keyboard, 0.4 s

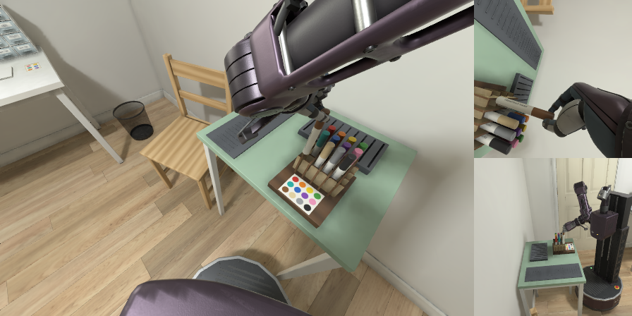R 162 200 263, 80 60 -2, 5 -3 100, 4, tips 13 27 104, 13 51 105, 6 38 53, -8 37 47, -18 35 43. Base. Camera 410, 0 79 61, 100 0 0

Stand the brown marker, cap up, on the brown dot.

> d7 f2 x4 thumb 0 -2 1 index 0 1 1 middle 0 0 2
